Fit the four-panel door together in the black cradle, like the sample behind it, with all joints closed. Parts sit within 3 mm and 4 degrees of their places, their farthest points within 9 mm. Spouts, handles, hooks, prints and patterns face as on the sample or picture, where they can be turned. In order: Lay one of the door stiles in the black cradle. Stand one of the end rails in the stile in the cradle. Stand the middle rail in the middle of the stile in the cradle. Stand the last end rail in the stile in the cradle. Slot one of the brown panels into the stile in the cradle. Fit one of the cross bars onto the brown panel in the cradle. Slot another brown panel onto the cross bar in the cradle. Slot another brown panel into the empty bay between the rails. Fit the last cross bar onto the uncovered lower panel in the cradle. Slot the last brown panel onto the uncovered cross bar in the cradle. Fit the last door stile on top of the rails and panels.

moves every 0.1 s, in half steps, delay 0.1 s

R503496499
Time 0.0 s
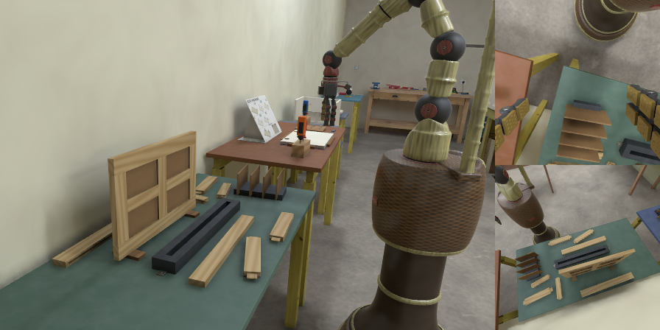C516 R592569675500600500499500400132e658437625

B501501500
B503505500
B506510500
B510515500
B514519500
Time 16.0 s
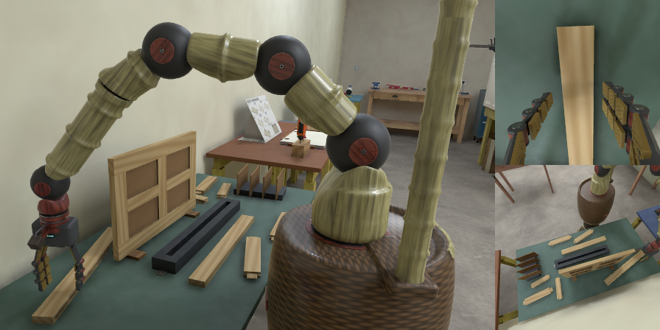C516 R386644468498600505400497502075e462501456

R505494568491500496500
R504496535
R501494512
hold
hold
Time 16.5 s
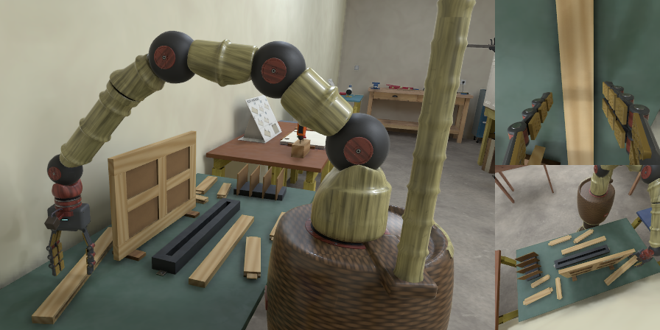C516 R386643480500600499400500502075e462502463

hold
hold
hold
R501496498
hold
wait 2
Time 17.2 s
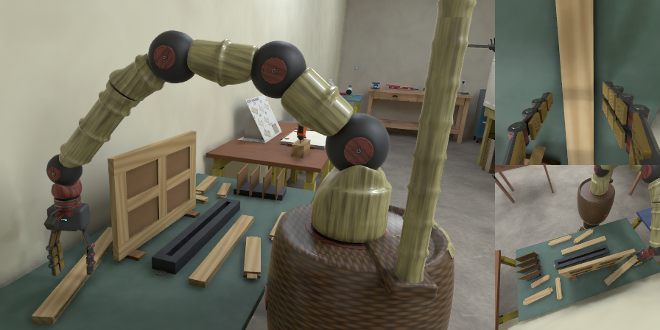C516 R386643479500600500400500502075e462502463

R502512501
R502526501
R502532501
R500524500
R502512501
hold
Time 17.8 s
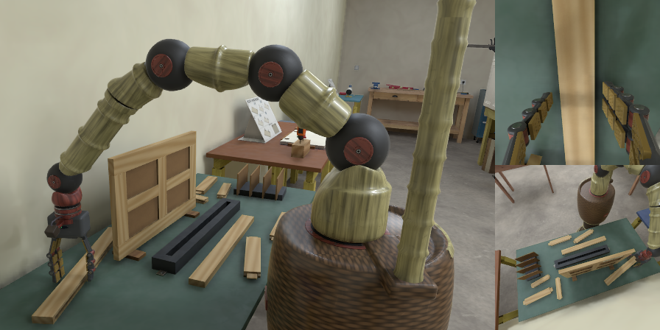C516 R386650480500600500400500502075e461507463

hold
R503494499499500502460
R501496498500500500460
R501496498500500500460
hold
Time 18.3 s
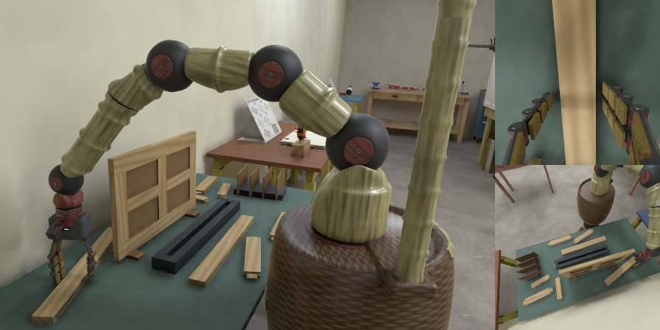C516 R386650480500600500400500502073e461507463

R503496499500500500460
R502496501500500500460
R502496501500500500460
R503496499500500500490
R503496499499500502490
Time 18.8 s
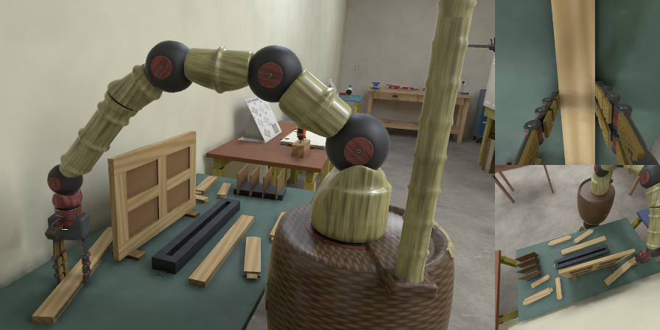C516 R386650480500600500400500502049e461507463

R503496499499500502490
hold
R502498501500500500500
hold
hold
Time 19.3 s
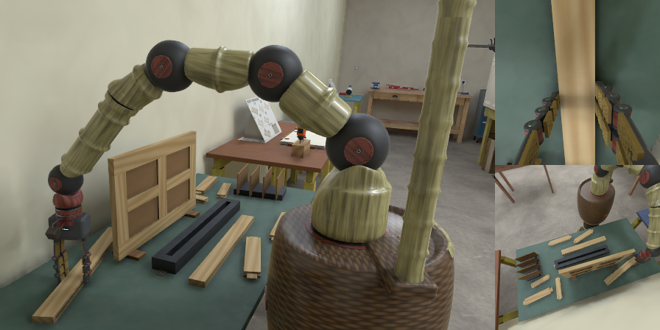C516 R386650480500600500400500502049e461507464

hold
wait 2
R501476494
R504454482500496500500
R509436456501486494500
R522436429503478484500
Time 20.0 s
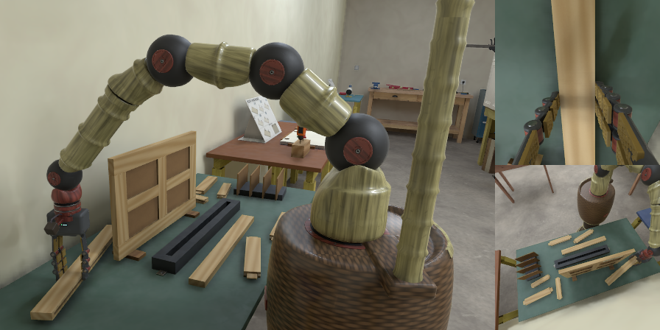C516 R387643476501600499400501498050e462502461

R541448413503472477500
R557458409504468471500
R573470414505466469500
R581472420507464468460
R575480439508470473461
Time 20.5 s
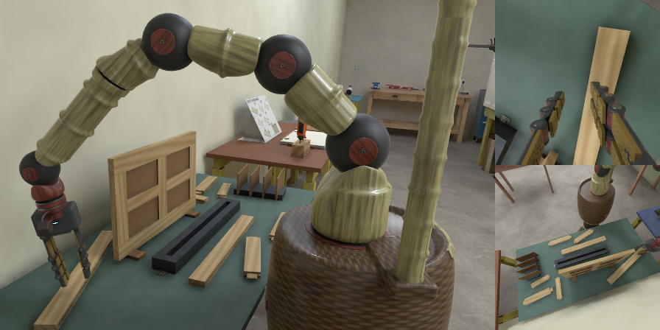C516 R402633454523597508407524471040e463494446

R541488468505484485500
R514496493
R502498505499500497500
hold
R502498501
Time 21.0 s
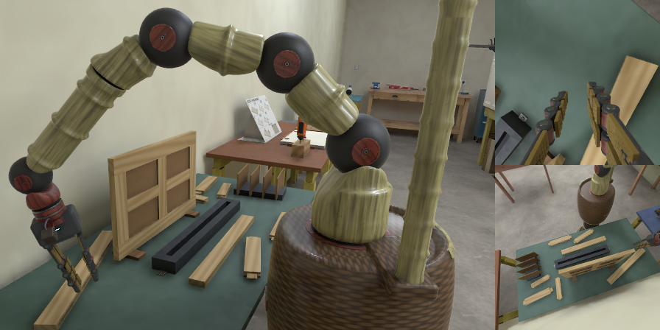C516 R406632451529595511412531465021e463494442

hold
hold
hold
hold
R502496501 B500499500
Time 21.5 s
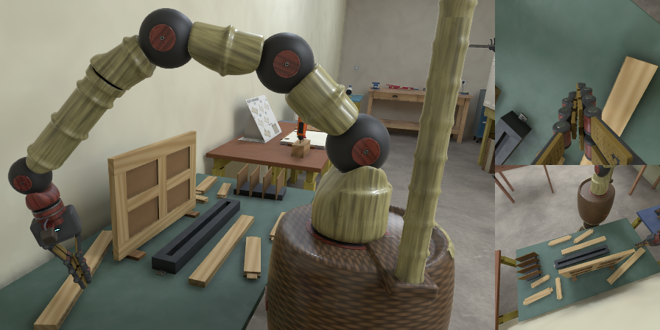C516 R406632450529595512412531465000e463494442

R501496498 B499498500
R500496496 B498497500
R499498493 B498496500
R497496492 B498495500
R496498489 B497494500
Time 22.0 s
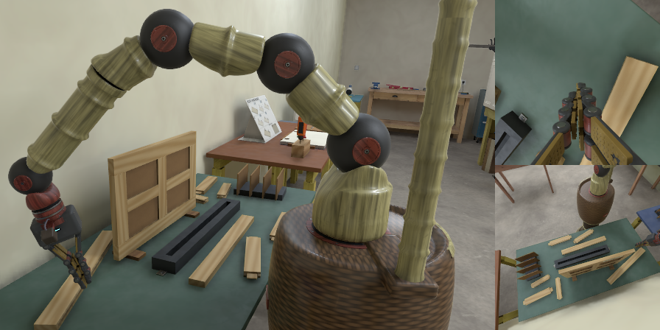C516 R406632450529595512412531465000e464494443

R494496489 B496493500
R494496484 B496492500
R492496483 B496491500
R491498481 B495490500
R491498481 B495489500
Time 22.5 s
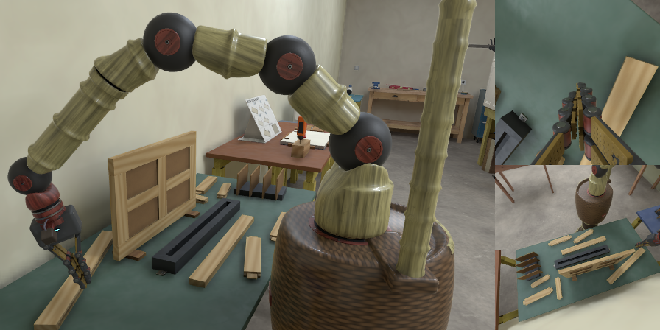C516 R406632450529595512412531465000e465496444

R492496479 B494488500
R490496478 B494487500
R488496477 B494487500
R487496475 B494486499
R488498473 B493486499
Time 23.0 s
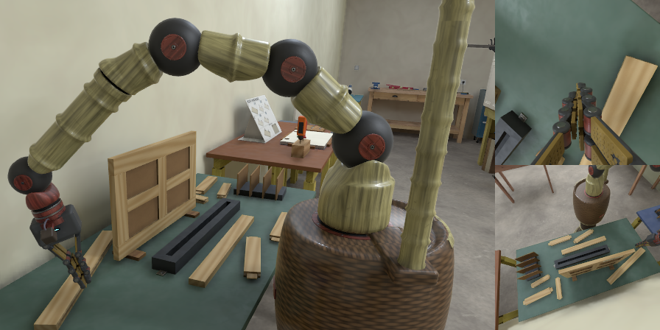C516 R406632450529595512411531465000e467498447

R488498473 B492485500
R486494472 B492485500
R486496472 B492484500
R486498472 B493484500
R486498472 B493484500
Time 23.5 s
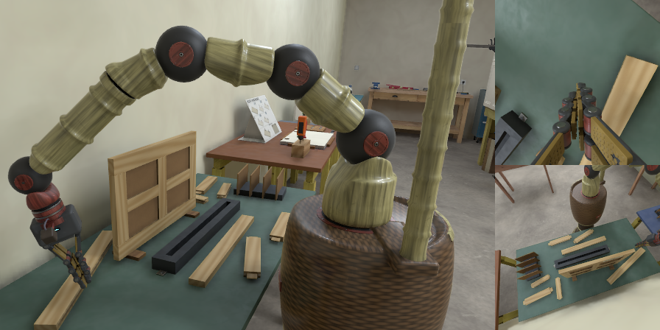C516 R406632450529595512412531465000e469502451

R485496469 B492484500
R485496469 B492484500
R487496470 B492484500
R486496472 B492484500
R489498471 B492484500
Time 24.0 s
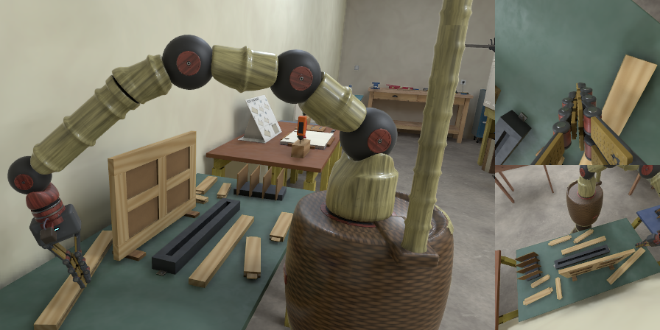C516 R406632450529595512412531465000e472506455

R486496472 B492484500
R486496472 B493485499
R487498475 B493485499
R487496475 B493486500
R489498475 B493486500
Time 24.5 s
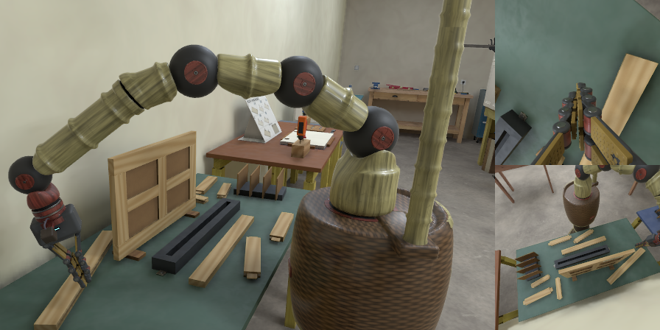C516 R406632451529595512412531465000e475510459

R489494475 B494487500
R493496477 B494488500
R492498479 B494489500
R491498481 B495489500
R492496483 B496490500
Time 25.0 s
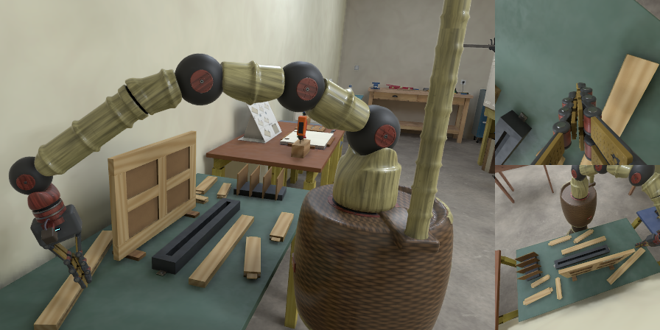C516 R407632451529595512411531465000e477514462

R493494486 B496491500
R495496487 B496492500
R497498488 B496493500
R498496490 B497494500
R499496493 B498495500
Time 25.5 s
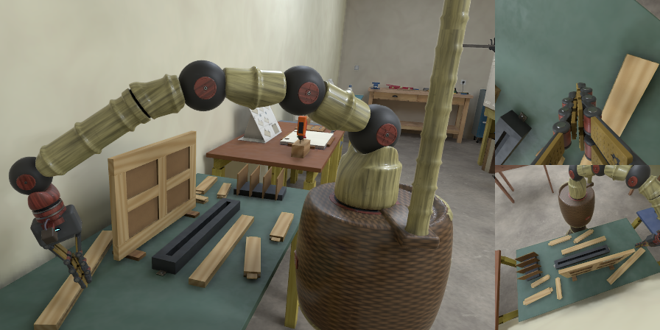C516 R407632451529595511411531465000e478517464

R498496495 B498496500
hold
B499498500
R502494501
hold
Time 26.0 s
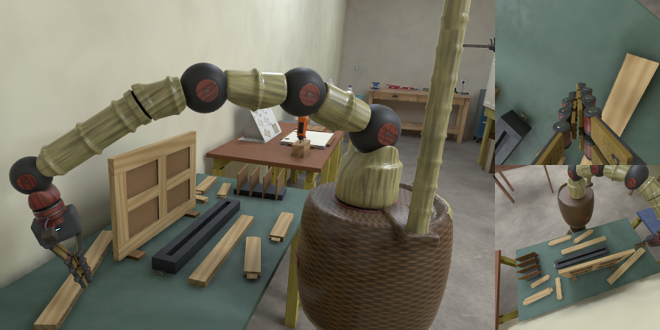C516 R407632451529595511411531465000e479518465

hold
hold
R488506521499508508540
R474516545497516516540
R460524566495524522540
R454528569493528525540
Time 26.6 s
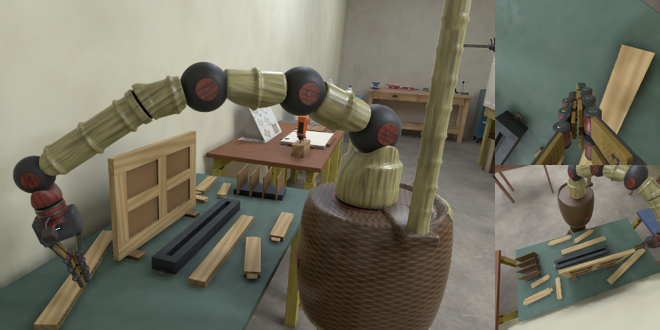C516 R402635457523597508407524472000e478517470

R452530570494528528540
R454528565494526528540
R464522556496522524540
R472516544496518518540
R485506524498510510540
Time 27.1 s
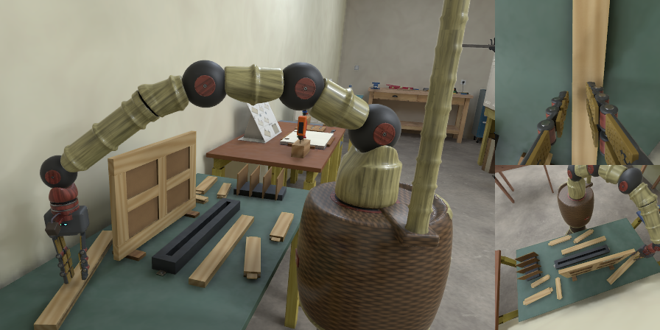C516 R391643473503600500400503493035e478517481

R496500509498504504534
R500494500501500503500
R502494501
hold
hold
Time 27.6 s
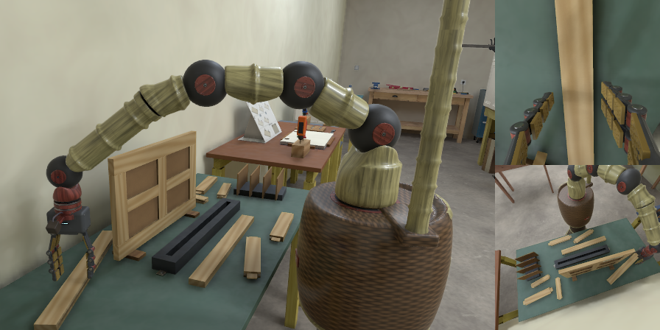C516 R389643475500600500400500496074e478516481

hold
R504498502
R505498504
hold
hold
hold
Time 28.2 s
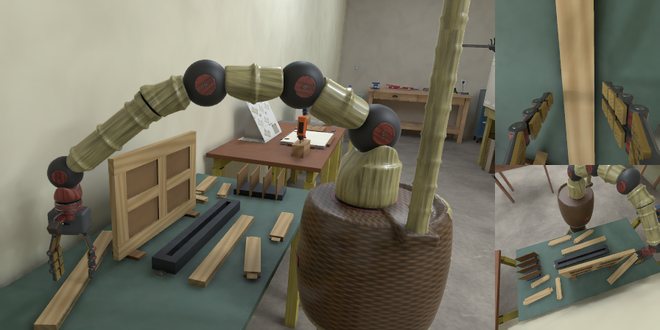C516 R389644475500600500400500496074e478516481

R503510499
R501524498
R503532499498500499500
R499524502
R501512503
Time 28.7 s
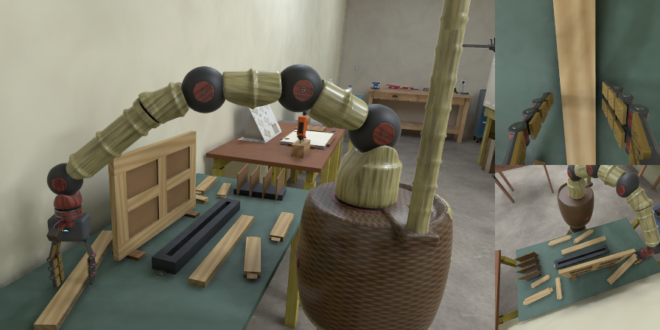C516 R389650475500600499400500496074e477522481

hold
hold
R504496502499500502460
R504496502500500500460
R504496502500500500460
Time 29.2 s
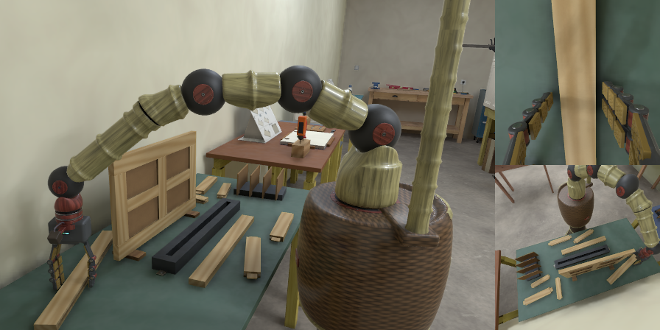C516 R389650475500600499400500496074e477522481

hold
R504496502500500500460
R501496503500500500460
R501496503500500500460
R504496502499500502490
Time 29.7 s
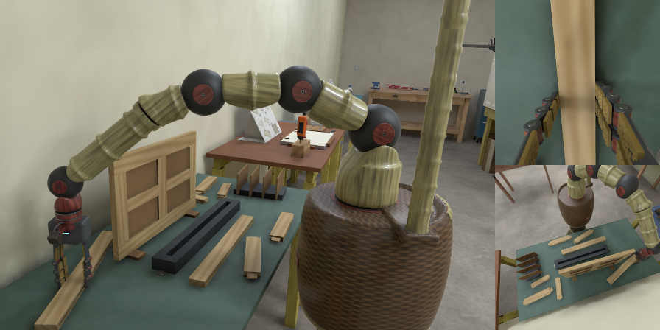C516 R389650475500600499400500496050e477522481

R504496502499500502490
R504496502500500500490
hold
hold
hold
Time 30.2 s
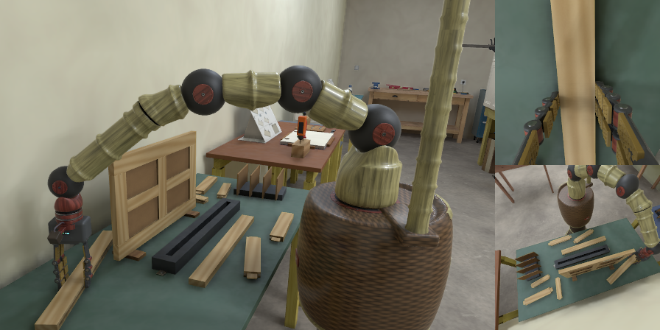C516 R389650475500600499400500496049e477522481

hold
hold
R502478501
R502464501
R499464502
R503480503
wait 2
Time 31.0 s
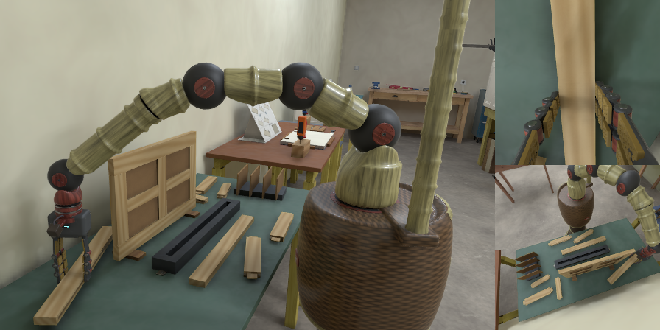C516 R389646475500600499400500496049e478518482

hold
R502494501502500501500
R508488486503494499500
R522480460502482496500
R543474436503470488500
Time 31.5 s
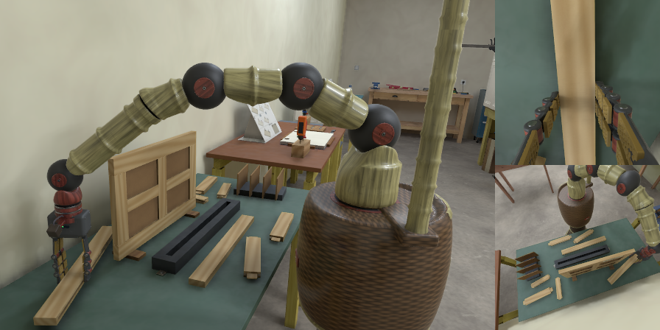C516 R390645473501600499400501493049e478517479

R565472426505462478500
R584476432508456471500
R596478446513452466500
R605484461515452465500
R606486472519452467500
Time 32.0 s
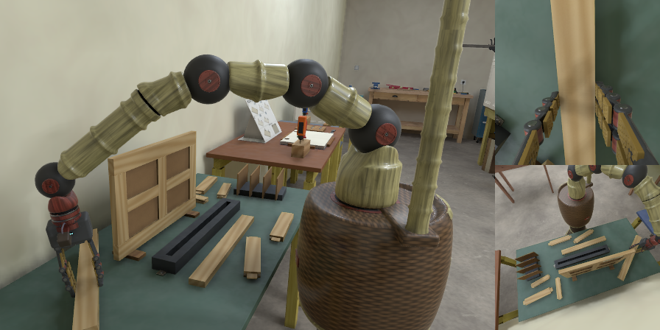C516 R409640456520597510412523458049e481513466

R607488481523452468500
R605490485524452469500
R604492487528452471500
R604494491531452474500
R604492493532452477500
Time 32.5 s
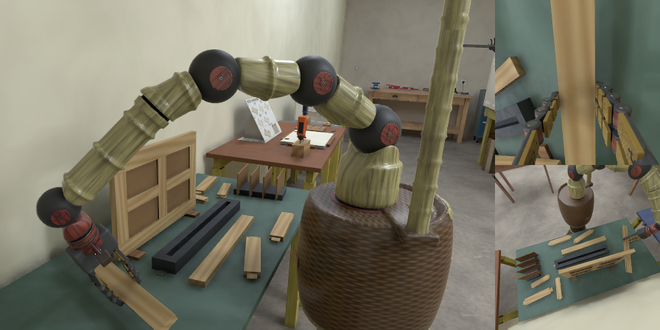C516 R435639451533585542446553435049e488510449

R605492494536454479500
R607494495539456482500
R610496494540456483500
R610494494541458485500
R611494492542462490500
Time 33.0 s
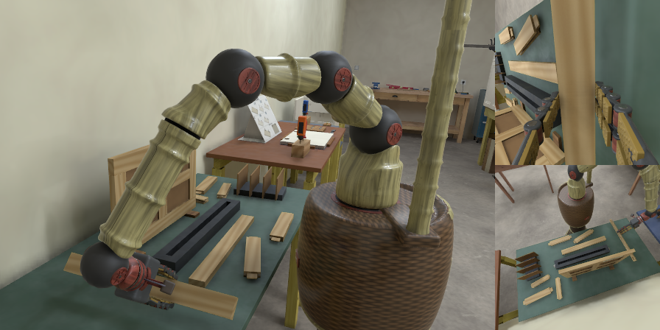C516 R462638449520560577484580442049e501512429

R613494491543472493500
R614496489542484494500
R614500489540494494500
R610502487537500495500
R610506487537502496500
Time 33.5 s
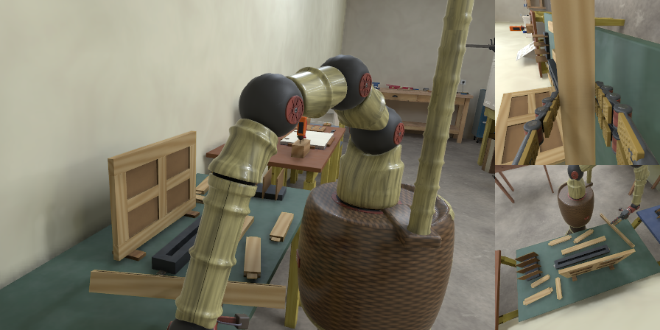C516 R491638446507527596498596473049e515525410

R608512488534502497500
R595520492527502499500
R573526497517502501500
R547522503508502501500
R522510505
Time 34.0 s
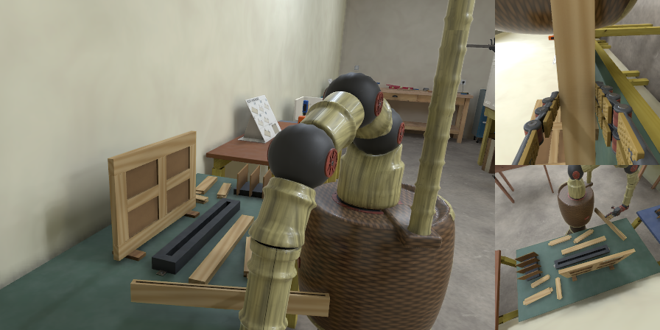C516 R514643444507503600500600497049e526542400

R505500502
hold
hold
hold
R504504502
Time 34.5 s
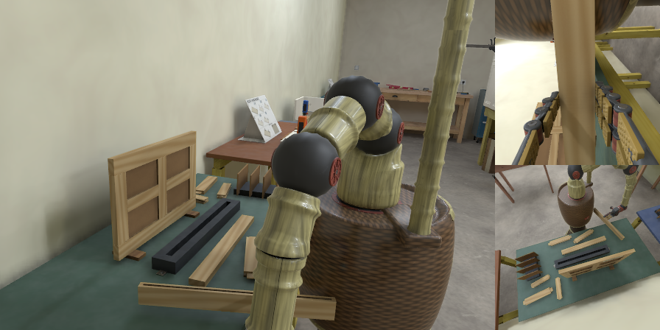C516 R515644444508503600500600497049e526542400

R504512502
R505518502
R504516502499502502500
R504508502
hold
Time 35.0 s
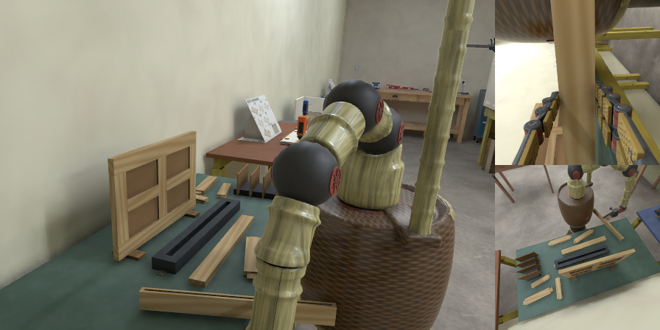C516 R515649444509504600500600496049e526546400

hold
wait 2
R502502501
R501506503
R501508503
R501508503
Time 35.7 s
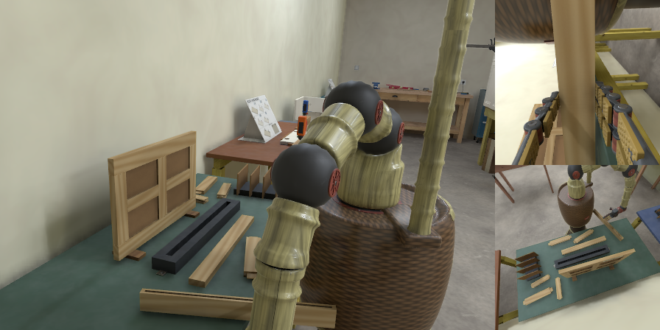C516 R515650444509504600500600496049e526547400

R502508501
R502496501
hold
hold
hold
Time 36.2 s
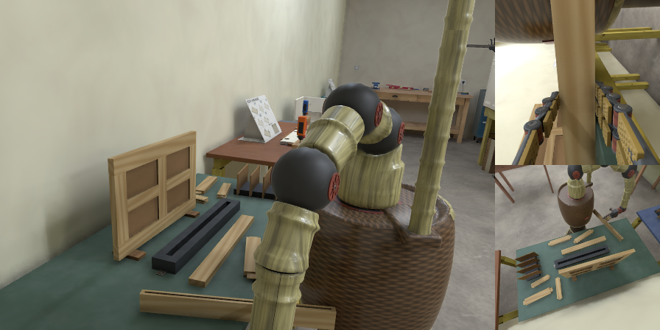C516 R515651444509504600499600496049e526548400

hold
hold
R503496503500500500517
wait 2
R502496501
hold
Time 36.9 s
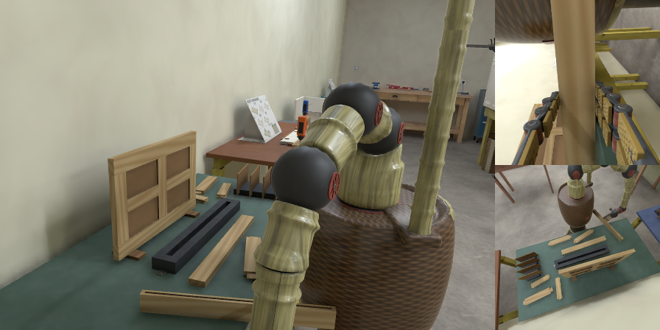C516 R516650444509503600500600497053e526548400

hold
hold
hold
hold
hold
R502496501482500501500
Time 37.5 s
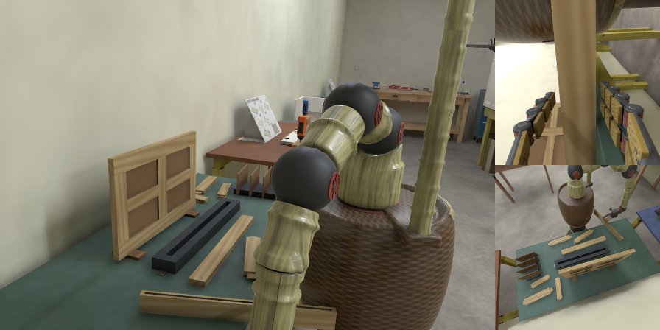C516 R516650444509503600499600497066e526548400

R502492496465500504500
R501486494449500506500
R502486496443500505500
R500484496440500507500
R502484496440500507500
